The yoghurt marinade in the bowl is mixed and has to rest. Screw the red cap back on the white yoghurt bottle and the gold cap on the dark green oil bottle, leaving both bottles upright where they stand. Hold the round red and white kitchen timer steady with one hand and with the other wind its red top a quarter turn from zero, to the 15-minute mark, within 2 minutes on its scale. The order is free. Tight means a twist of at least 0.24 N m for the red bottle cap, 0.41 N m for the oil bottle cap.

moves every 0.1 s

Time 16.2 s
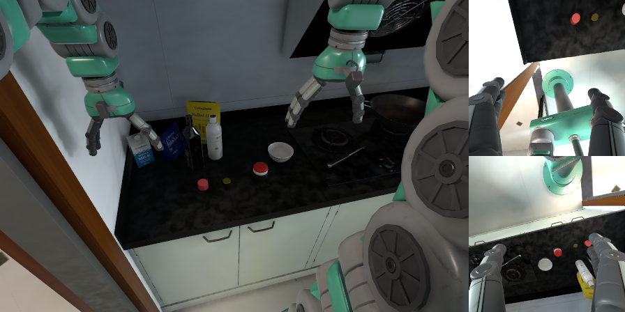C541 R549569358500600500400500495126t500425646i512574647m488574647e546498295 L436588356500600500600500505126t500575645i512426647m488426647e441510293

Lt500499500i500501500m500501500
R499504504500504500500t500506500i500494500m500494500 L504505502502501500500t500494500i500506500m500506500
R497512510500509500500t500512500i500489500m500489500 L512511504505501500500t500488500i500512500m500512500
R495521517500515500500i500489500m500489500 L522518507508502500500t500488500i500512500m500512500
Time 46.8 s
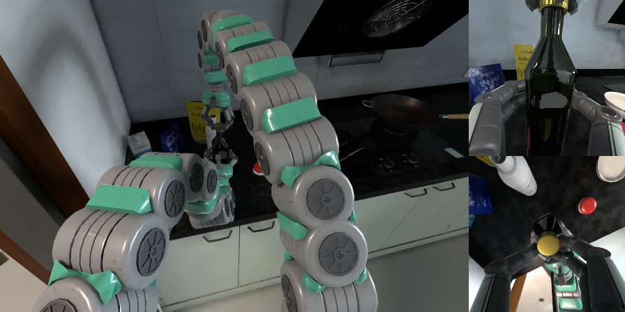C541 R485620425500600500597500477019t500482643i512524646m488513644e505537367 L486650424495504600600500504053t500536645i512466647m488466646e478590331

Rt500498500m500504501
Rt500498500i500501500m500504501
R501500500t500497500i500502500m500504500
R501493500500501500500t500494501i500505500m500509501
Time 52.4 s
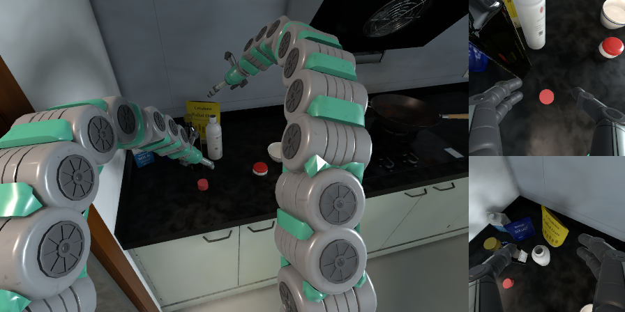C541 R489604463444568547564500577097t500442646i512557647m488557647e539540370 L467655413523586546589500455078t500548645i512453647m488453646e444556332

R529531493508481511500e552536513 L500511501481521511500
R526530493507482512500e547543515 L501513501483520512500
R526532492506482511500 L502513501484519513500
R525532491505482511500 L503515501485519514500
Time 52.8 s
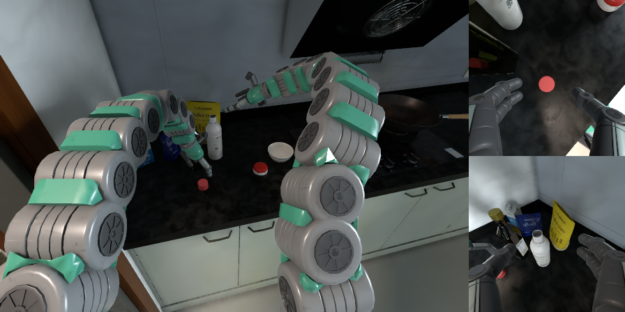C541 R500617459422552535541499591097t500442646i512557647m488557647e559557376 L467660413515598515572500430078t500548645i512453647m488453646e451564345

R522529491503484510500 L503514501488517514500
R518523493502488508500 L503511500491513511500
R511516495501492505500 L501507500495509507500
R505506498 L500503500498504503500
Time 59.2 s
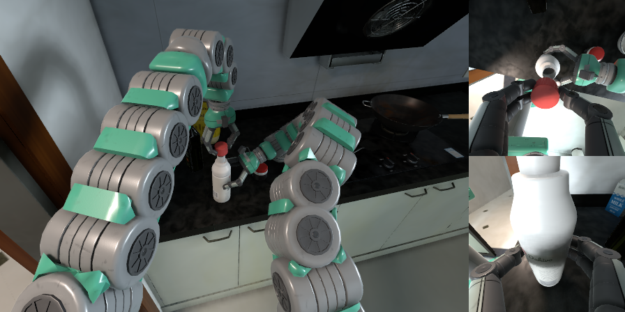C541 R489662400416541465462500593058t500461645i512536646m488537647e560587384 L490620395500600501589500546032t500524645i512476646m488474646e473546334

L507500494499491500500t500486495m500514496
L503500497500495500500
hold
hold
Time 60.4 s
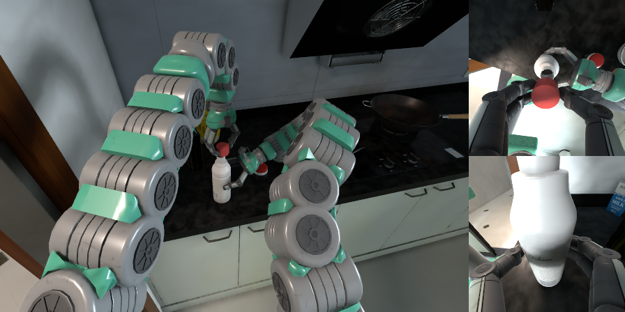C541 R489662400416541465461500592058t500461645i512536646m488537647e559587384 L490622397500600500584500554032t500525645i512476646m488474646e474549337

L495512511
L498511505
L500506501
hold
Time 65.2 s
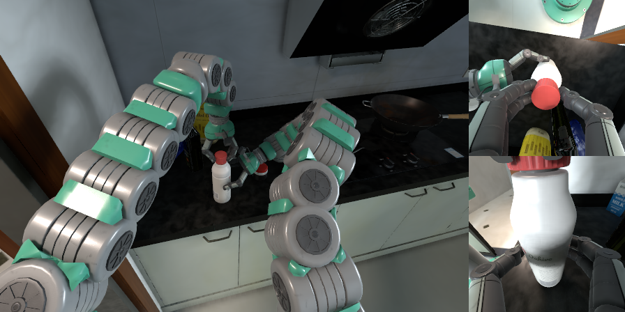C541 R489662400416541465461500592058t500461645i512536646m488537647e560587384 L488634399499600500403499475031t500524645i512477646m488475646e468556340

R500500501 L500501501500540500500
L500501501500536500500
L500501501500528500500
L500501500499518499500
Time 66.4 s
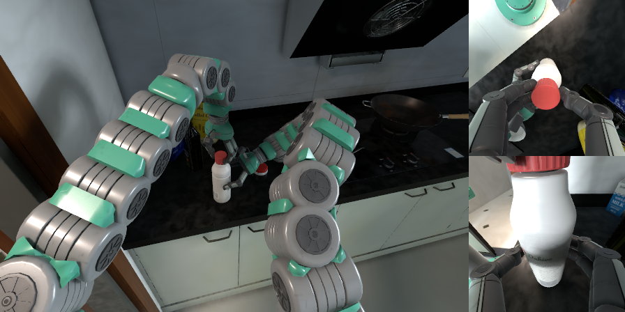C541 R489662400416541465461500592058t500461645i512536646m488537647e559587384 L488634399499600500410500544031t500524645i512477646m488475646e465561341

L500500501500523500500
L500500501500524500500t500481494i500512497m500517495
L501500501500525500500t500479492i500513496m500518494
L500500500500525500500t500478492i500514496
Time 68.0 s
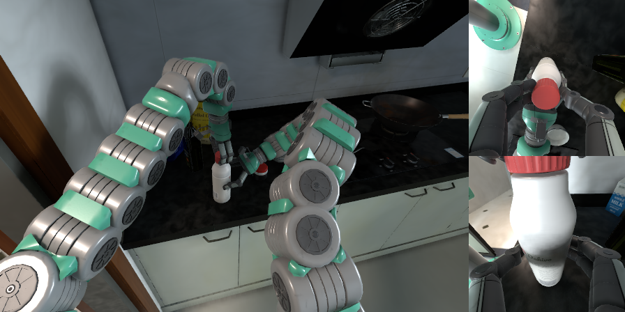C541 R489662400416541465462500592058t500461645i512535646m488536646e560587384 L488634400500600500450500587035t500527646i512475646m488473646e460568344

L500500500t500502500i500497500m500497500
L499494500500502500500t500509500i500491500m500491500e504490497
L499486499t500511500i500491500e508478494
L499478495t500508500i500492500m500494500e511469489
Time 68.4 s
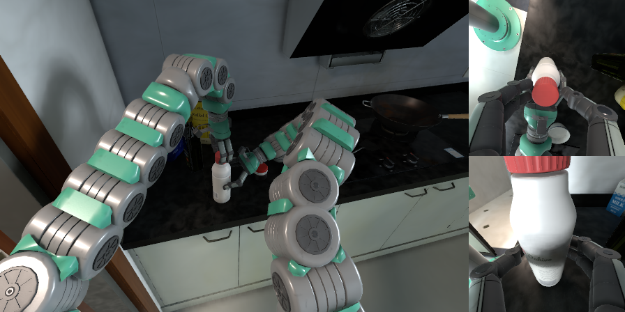C541 R489662400416541465461500592058t500461645i512536646m488536646e559587384 L488631400500600499452500588049t500533646i512469646m488467646e462564343

L498473492e512463485
R501496500 L498475489e512465483
R500492501 L497480487e509470482
R498493509500503501500 L497488487500501501500e506479485
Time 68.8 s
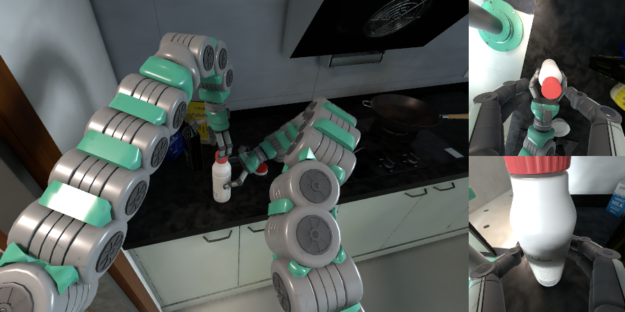C541 R489661400416541465461500592058t500461645i512536646m488536646e559586384 L486621395500600500452500588055t500537646i512465646m488465646e466549336

R496496519500506501500 L497493491
R494497532500509500500 L499497496
R492497543500513500500
R491497550500515500500
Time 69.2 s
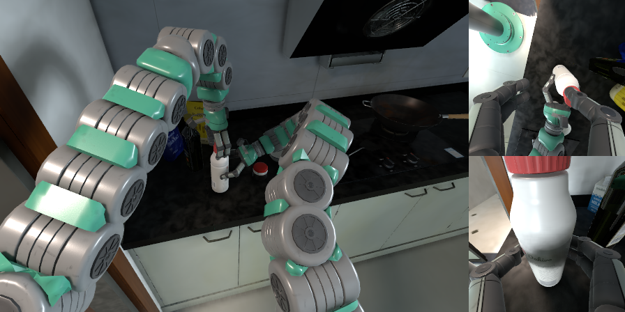C541 R487660414412541476474500597058t500461645i512536646m488536646e557588386 L486619392499600500452500588055t500537646i512465646m488465646e467545333

R491496554500516500500 L500500500
R489498555500517501500
R489499555500518501500
R489500554501517500500
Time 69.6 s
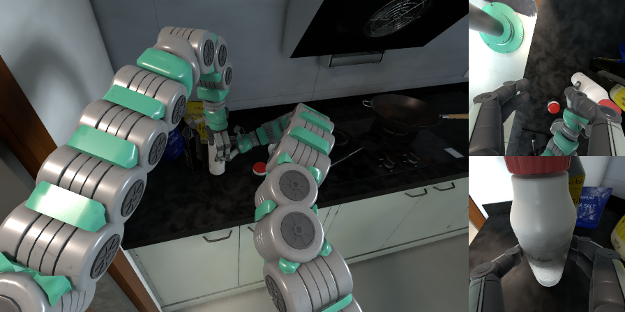C541 R482659438408540497497501600058t500461645i512536646m488536646e551593390 L486619392499600500452500588055t500537646i512465646m488465646e467545333

R490500551501516500500
R492500543500514500500
R492501534500512500500
R494501526501509500500
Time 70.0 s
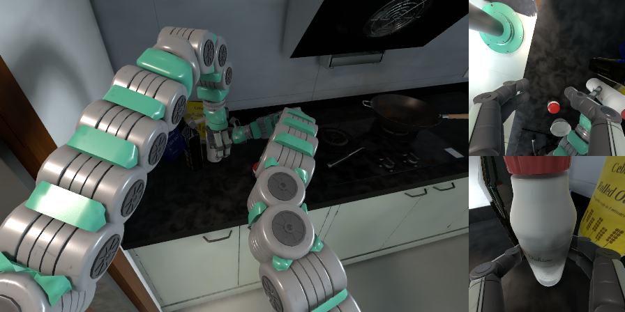C541 R478660457410540515517501599058t500461645i512536646m488536646e543598393 L486619392499600500452500588055t500537646i512465646m488465646e467545333

R497501517501506501500
R499504508
R500507503
hold
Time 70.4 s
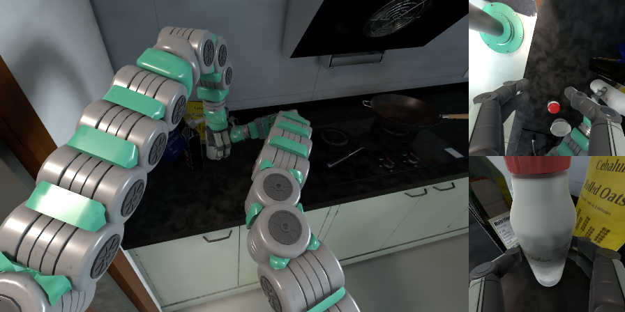C541 R477662462410539520522500598058t500461645i512536646m488536646e541602395 L486619392499600500452500588055t500537646i512465646m488465646e467546333

R501501500
hold
R500501500
R500499500
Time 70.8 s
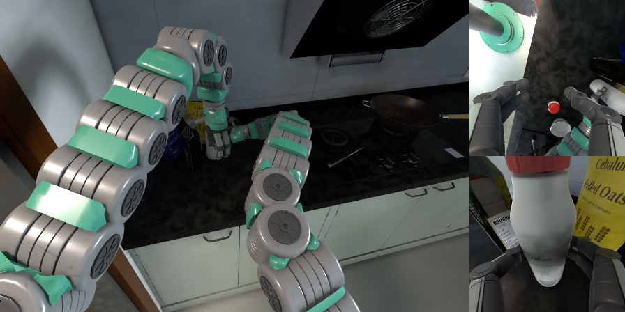C541 R477662462410539520522500598058t500461645i512536646m488536646e541602394 L486619392499600500452500588055t500537646i512465646m488465646e467546333

hold
hold
hold
hold
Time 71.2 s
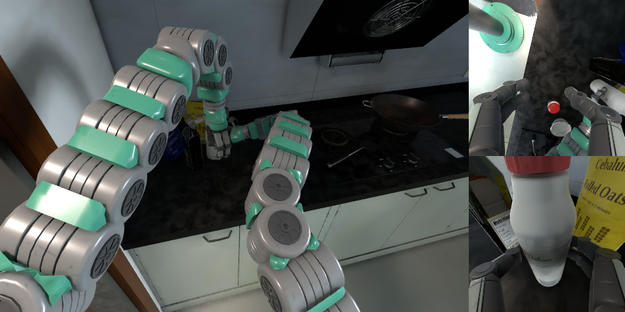C541 R478662462410539520522500598058t500461645i512536646m488536646e541601394 L486619392499600500452500588055t500537646i512465646m488465646e467546333

hold
hold
hold
Rt500523495i500482496m500483497
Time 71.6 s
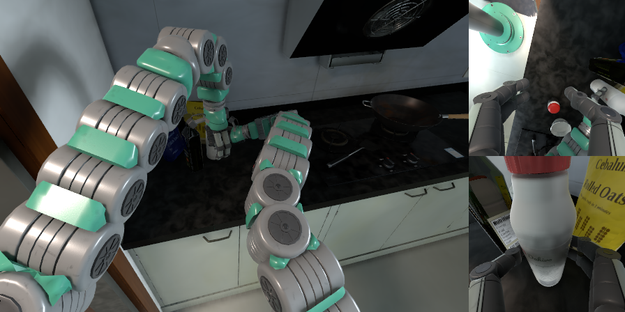C541 R478662462410539520522500598058t500461645i512536646m488536646e541601394 L486619392499600500452500588055t500537646i512465646m488465646e467546333

R500501500501500500500t500511499i500491499m500492499
R500502500502500499500t500499500i500500501m500500501
Ri500501500m500501500
Rt500499500i500501500m500502500
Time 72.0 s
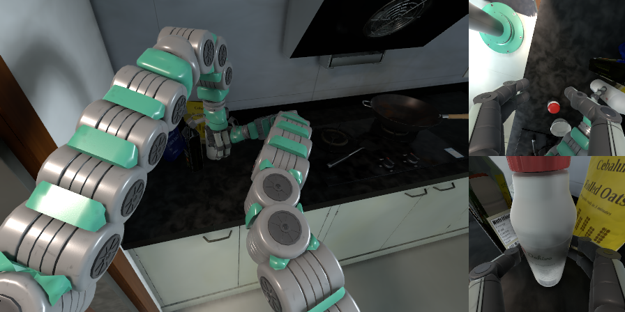C541 R477662462411540521522498598062t500458645i512538647m488538647e541601394 L486619393499600500452500588055t500537646i512465646m488465646e467546333

Rt500499500i500501500
R502500499t500498500i500502500m500503500
R510496497499500500500t500491500i500510500m500509500
R521491495t500490500i500515499m500512500
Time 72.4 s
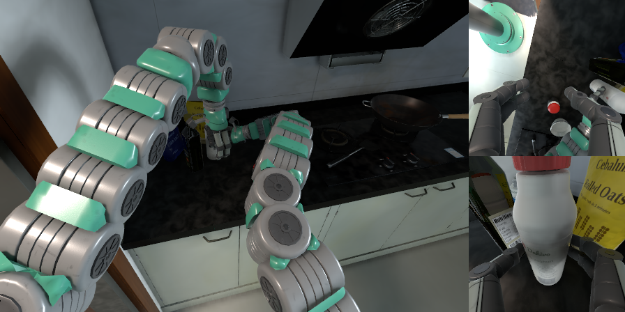C541 R479662462411540520522499598069t500456645i512542647m488542647e543601394 L486619392499600500452500588055t500537646i512465646m488465646e467546333

R533484492499500500500
R541478489i500506499m500505500
R545473487t500499500i500500499
R546472486i500498500
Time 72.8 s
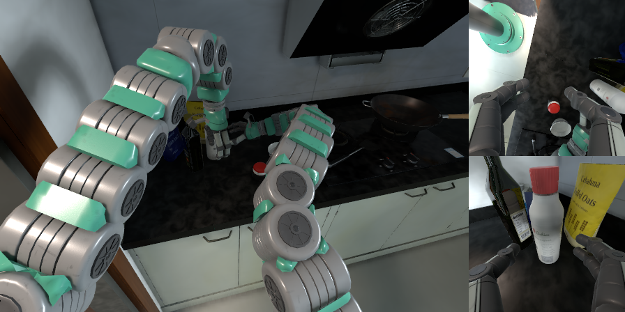C541 R496653457411540521522499597086t500448645i512552646m488551647e556592389 L486619392499600500452500588055t500537646i512465646m488465646e467546333

R545472485
R542471485
R538472485
R533475487
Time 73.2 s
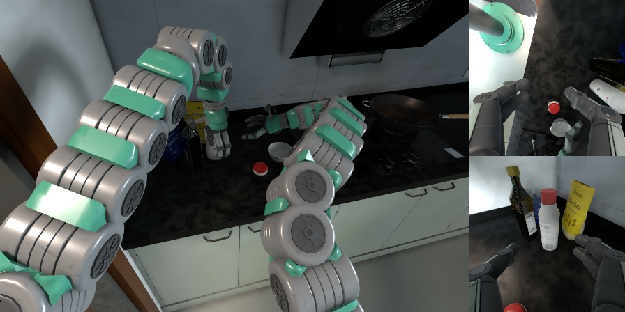C541 R515640451411540521522499597086t500448645i512551646m488551647e571583381 L486619392499600500452500588055t500537646i512465646m488465646e467546333

R524480491
R514488494
R507495496
hold
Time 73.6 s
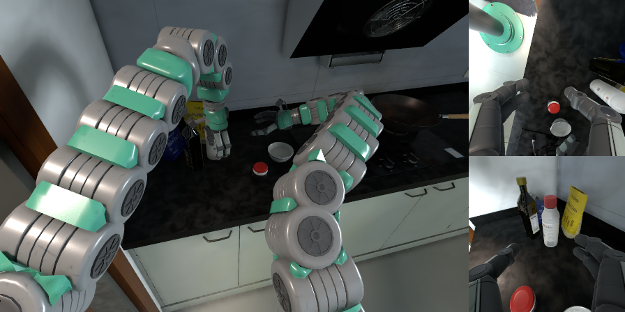C541 R522634448411540521522500597086t500448645i512551646m488551647e576579377 L486619392499600500452500588055t500537646i512465646m488465646e467546333

hold
hold
hold
hold
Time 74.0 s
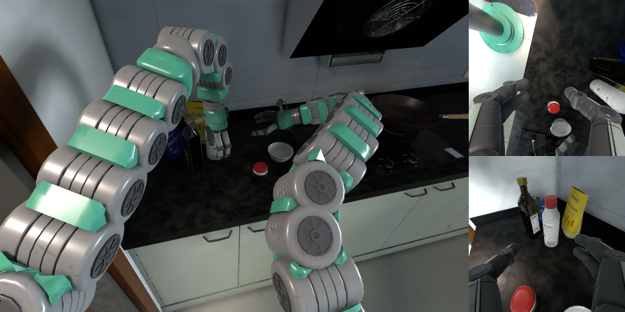C541 R522634448411540520522500598086t500448645i512551646m488551647e576579377 L486619392499600500452500588055t500537646i512465646m488465646e467546333

hold
hold
hold
hold
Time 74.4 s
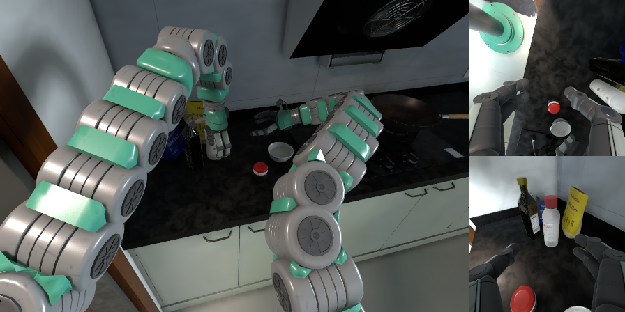C541 R522634448411540520522500598086t500448645i512551646m488551647e576579377 L486619392499600500452500588055t500537646i512465646m488465646e467546333

hold
hold
hold
hold
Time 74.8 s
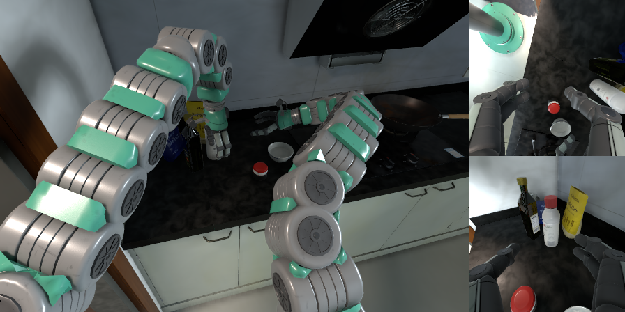C541 R522634448411540520522500598086t500448645i512551646m488551647e576579377 L486619392499600500452500588055t500537646i512465646m488465646e467546333

hold
hold
hold
hold
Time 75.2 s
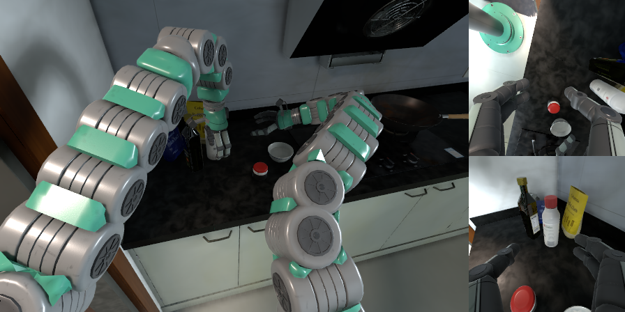C541 R522634448411540520522500598086t500448645i512551646m488551647e576579377 L486619392499600500452500588055t500537646i512465646m488465646e467546333

done
